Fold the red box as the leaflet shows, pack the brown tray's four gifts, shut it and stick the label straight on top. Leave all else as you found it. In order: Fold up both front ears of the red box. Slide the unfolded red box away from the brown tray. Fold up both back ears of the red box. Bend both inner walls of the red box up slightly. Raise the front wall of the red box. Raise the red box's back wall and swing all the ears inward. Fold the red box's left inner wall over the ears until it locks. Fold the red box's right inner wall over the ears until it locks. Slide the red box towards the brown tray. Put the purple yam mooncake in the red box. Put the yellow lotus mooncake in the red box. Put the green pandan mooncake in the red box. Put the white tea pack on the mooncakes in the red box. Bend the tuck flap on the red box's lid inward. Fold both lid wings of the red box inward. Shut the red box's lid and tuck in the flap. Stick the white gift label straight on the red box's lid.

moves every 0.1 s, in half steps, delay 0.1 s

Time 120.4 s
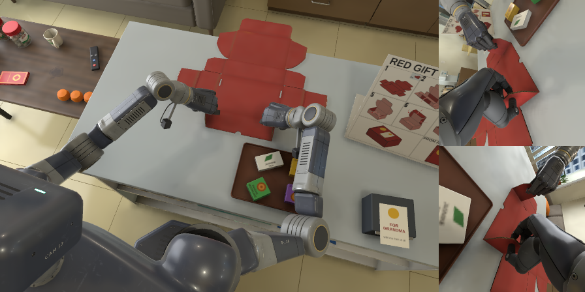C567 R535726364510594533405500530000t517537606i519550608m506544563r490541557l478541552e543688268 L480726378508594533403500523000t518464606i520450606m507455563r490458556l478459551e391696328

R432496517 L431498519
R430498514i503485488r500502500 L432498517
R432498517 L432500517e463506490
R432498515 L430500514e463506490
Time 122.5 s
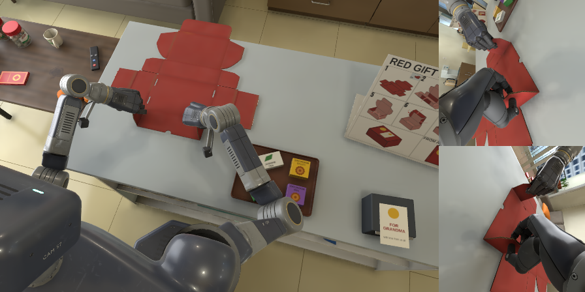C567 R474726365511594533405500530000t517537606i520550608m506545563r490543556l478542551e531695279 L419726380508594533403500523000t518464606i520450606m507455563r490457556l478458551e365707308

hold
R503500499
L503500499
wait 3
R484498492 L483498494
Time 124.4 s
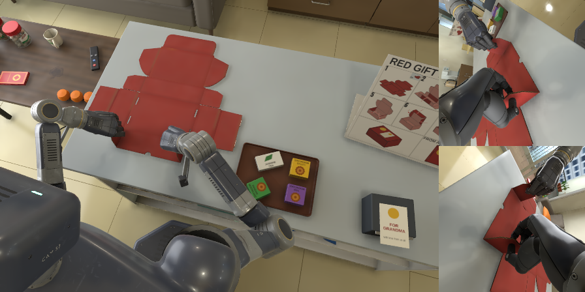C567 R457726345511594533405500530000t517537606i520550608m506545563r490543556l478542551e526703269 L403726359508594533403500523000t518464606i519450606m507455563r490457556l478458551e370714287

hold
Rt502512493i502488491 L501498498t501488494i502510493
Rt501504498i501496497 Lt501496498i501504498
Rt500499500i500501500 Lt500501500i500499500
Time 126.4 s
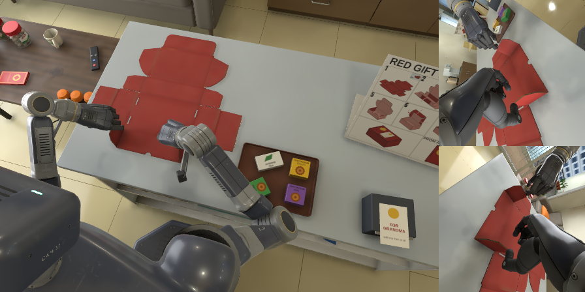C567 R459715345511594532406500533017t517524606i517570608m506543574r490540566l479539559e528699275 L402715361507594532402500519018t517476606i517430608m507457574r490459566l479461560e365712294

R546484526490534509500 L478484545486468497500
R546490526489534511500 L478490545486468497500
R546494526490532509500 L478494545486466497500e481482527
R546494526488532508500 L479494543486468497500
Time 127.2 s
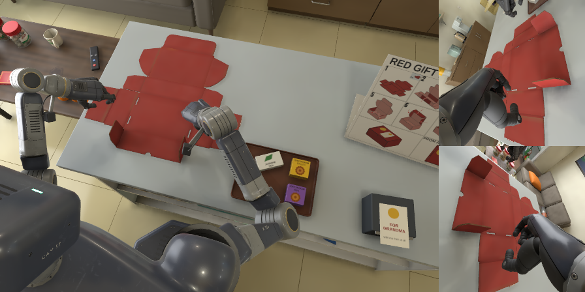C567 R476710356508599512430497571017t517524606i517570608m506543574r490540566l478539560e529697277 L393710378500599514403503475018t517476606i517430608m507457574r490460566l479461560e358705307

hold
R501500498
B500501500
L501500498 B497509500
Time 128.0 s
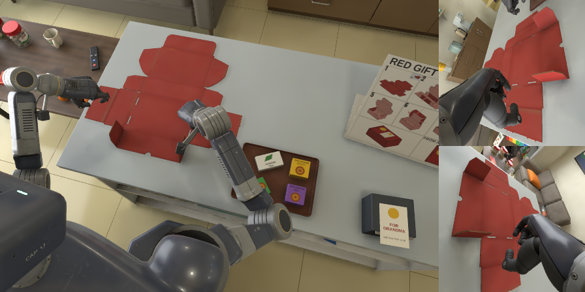C567 R466710355508599512430497571017t517524606i517570608m506543574r490540566l478539560e517697276 L383710378500599514403504475018t517476606i517430608m507457574r490460566l479461560e346705307

B497513500
R517502500 B501513500
B504523499
B505533498
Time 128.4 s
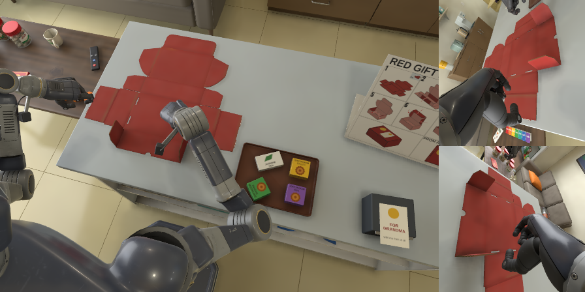C567 R460710356508599512430496571017t517524606i517570608m506543574r490540566l478539560e509697277 L376710379500599514403503475018t517476606i517430608m507457574r490460566l479461560e338705309

B505533499
B503522500
hold
hold
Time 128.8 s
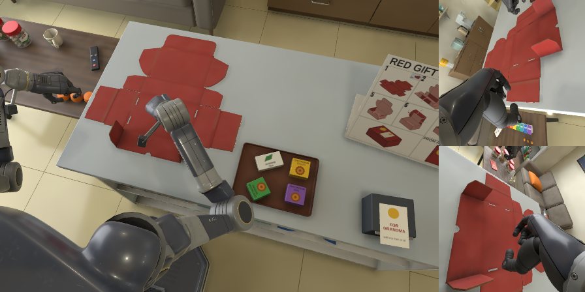C567 R446710361509599512430498571017t517524606i517570608m506543574r490540566l478539560e500697281 L362711385501599514403505475018t517476606i517430608m507457574r490460566l479461560e330705313

hold
hold
L488504504500500500500
L489502502
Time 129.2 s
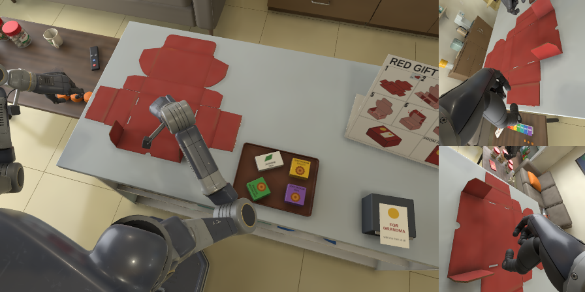C567 R449710360508599512430497572017t517524606i517570608m506543574r490540566l478539560e501697281 L366710383500599514403503475018t517476606i517430608m507457574r490460566l479461560e330705313

hold
hold
hold
hold
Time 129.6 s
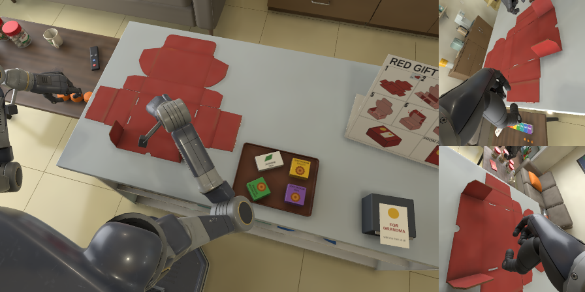C567 R448710361508599512430497572017t517524606i517570608m506543574r490540566l478539560e501697281 L365710384500599514403503475018t517476606i517430608m507457574r490460566l479461560e330705313

R519500518499504502500t499491501i499508500 L516500519498496499500t499508501i499492500
R543500540499510504500t499491502 L536500541497490497500t499509501i499491500
R563502558498514506500 L554500561497486497500
R577502568499516508500 L563502571495484496500
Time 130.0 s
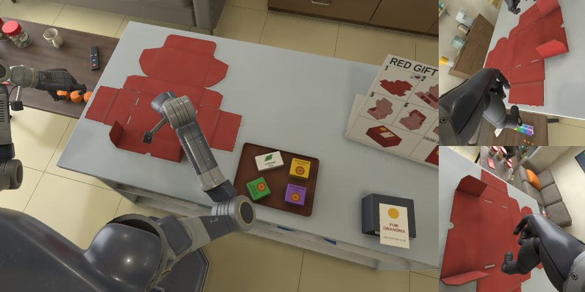C567 R453710365508599511433497574027t516517607i516576608m506543574r490540566l478539560e501696282 L369710388500599513404504472028t516483607i516424608m507457574r490460566l479461560e331703316

R582504572499516508500 L568504575495482496500
R582508572499516508500 L568506575496480494500
R580512571500518506500e511468532 L567510577498482495500
R580516571498518506500 L565516576498482495500
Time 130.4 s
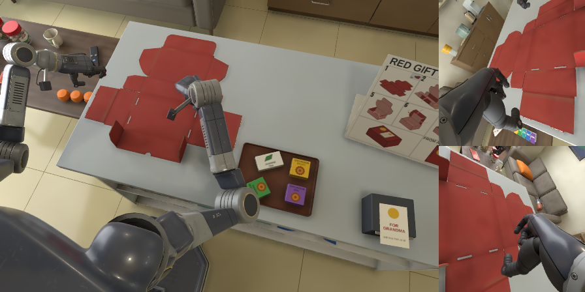C567 R472712382502600508444494583030t516515608i516578608m506543574r490540566l478539560e504690289 L385712406502600507409505458031t516485607i516421608m507457574r490460566l479461560e338695331

R578524570498518506500 L564524574496482494500
R575534567500516506500 L563534571498482495500
R562554556500514506500 L553554559499484497500
R546572541500510504500 L537572542499488497500
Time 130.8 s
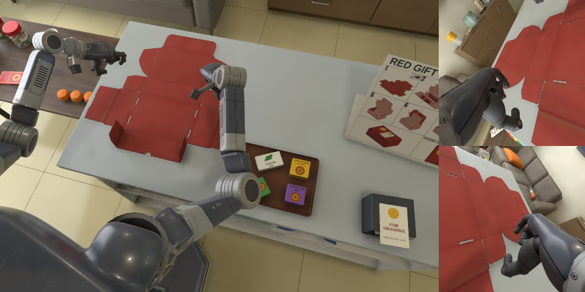C567 R487717396499600506454494588030t516515608i516578608m506543574r490540566l478539560e504685296 L397717421504600504415506448031t516485607i516421608m507457574r490460566l479461560e345690338

R524580520502506501500 L519578522
R507574505 L504574506
R497560497 L499560497
R495540496 L500540496
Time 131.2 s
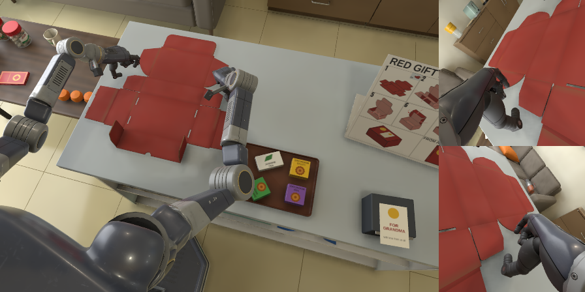C567 R493734402496600506458493591030t516515608i516578608m506543574r490540566l478539560e499685300 L403734427505600503418506444031t516485607i516421608m507457574r490460566l479461560e351689340

R497520497 L499520497
hold
hold
hold
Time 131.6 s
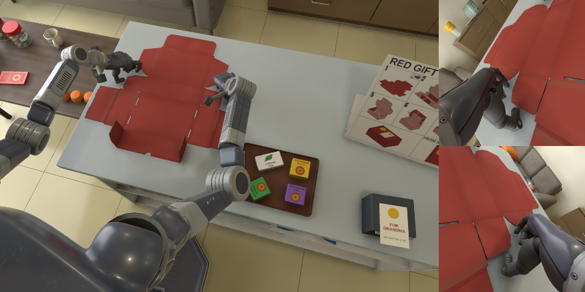C567 R493739402497600507458493591030t516515608i516578608m506543574r490540566l478539560e498687300 L403739427505600504418507444031t516485607i516421608m507457574r490460566l479461560e352690339

Lt500500501
R496502499 L501502498
R492500499t500499500 L506502496
R485500501 L513502494
R481500504 L515500493
R481496504 L516498491
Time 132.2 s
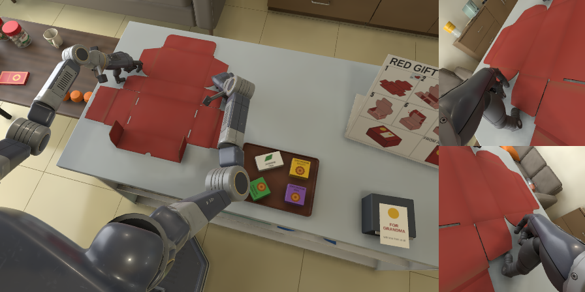C567 R492739402497600506458493591030t515515607i516578608m506543574r490540566l478539560e497687300 L404739427505600504418507444031t515485607i516421608m507457574r490460566l479461560e353690339

R481484504e502492505 L516486491e499496504
R482470502 L518472492t505499499
R480462503t506503499 L518462492
R475462503 L521460489t508497498
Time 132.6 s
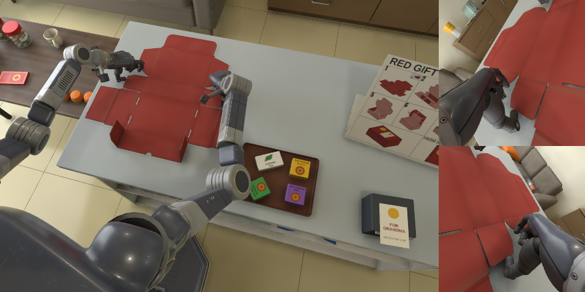C567 R490736403498600506458493591033t510512609i516578608m506543574r490540566l478539560e499686300 L406736426505600504418506444033t510487609i516421608m507457574r490460566l479461560e352690340

R471462504t509504498 L528464489t509497498
R466466506t510505498 L532468489t510497498
R458470510t511504498 L540472485t511496498
R448474512t511504498 L549476482499498497500t511497499
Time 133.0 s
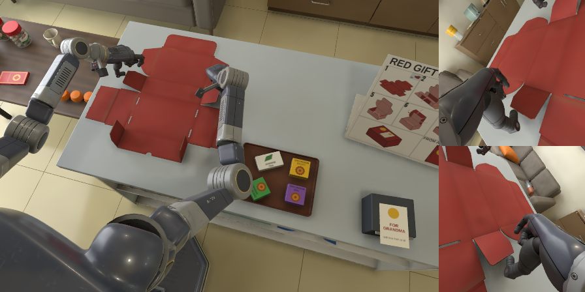C567 R487728403498600507458493591031t511514607i516578608m506543574r490540566l478539560e499684301 L409728425505600505418507444032t511486607i516421608m507457574r490460566l479461560e352688341

R439484515502502507500 L558484482497498492500t510498499
R433496517501504513500t509501499 L563496481494496489500t509500500
R438508517502506516500t505498501 L563510481494494487500
R441518514504506517500t502495502 L559520480495496485500t503504501
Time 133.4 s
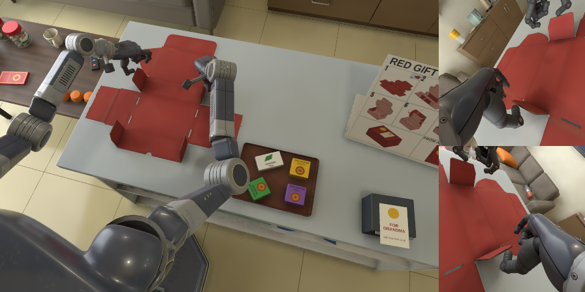C567 R474721407492599508460490591025t522521605i516578608m506543574r490540566l478539560e495683305 L421721422511599503419510442026t521480606i516421608m507457574r490460566l479461560e357688341

R444526511506504517500t501494502e478516500 L553530479496496481500t499505501
R449528510506504517500t500496501 L548528482496494481500t498503501
R459540506506506517500t499497501 L538540485494494481500t497502501
R470548506506506519500t498498501 L530550490494494481500t499502501
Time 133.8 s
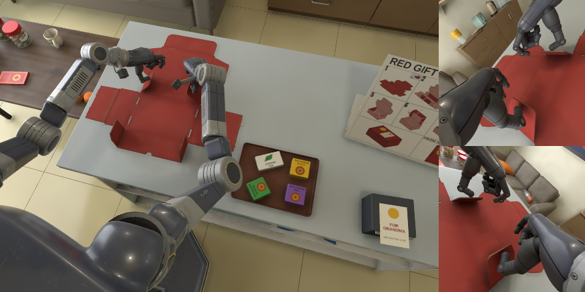C567 R464727410481598510464483592031t523515607i516578608m506543574r490540566l478539560e492686305 L432727419521598500422516439031t521485607i516421608m507457574r490460566l479461560e361691339

R483550504504506517500t497499500 L517552496496494483500t498501500
R493544502503504514500t496500500 L508544497497496486500t497500500
R496526499503502510500t495501500 L501524496497498490500t496500500
R497520497499500502500t494501500 L501520496498500499500t496500500
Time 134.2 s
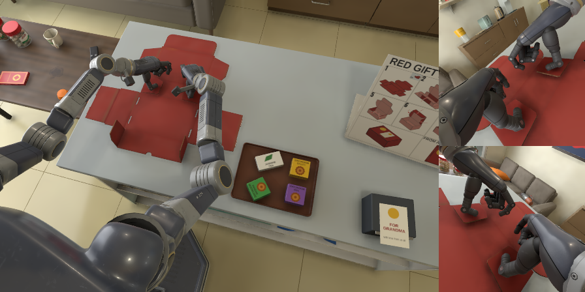C567 R459735412468594515471475593031t520514607i516578608m506543574r490540566l478539560e486690304 L437735418535594497428525435032t519485607i516421608m507457574r490460566l479461560e364693336

R500500500499498491500t494500500 L500500500502502507500t496501501
R507476498498496484500 L496476500505504515500
R520458493498496482500 L480458503507506515500
R531450486498496482500 L464450504507506515500e475484516
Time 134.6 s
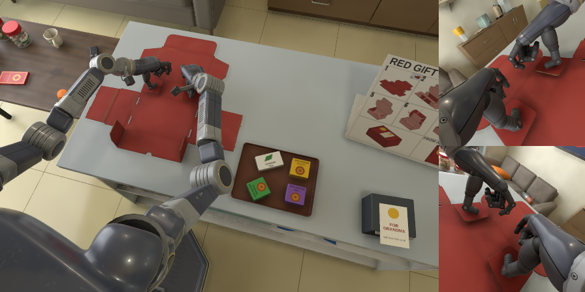C567 R460734412473596512468479593030t514515607i516578608m506543574r490540566l478539560e488689304 L436734418529596497426520436031t515485608i516421608m507457574r490460566l479461560e363693337

R539460481498494484500t499500501 L454462504507504515500
R546474481498494484500t502500500 L450474509507504515500t501500500
R551490483498496484500e524482498 L448492512505504515500
R551496483495496485500e525482497 L449494510503504514500
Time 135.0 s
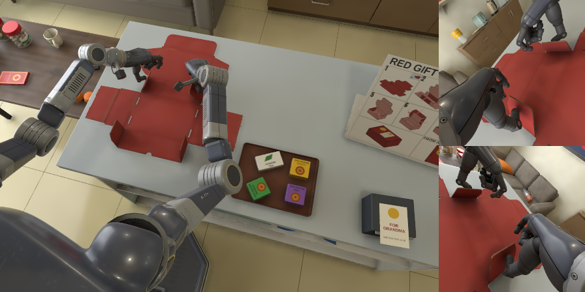C567 R470726408487599510462486592031t514515608i516578608m506543574r490540566l478539560e495686303 L425726420516599502421514440032t515485608i516421608m507457574r490460566l479461560e357690340

R546464475497496486500 L447464499503504514500
R540432462496496488500 L445432488503504514500
R548442441497498492500 L429442477503504510500
R561474429 L413474471
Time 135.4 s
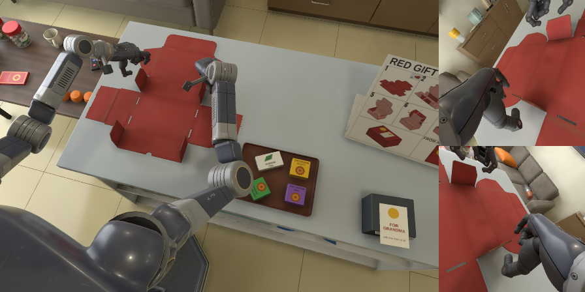C567 R481717402496600507459492591031t515515607i516578608m506543574r490540566l478539560e502684298 L413717420507600504418508443031t515485608i516421608m507457574r490460566l479461560e350690340

R572502425 L400502470
R573518425 L397516472
R570528422e517528432 L401528469
R563534419e511528431 L405534462
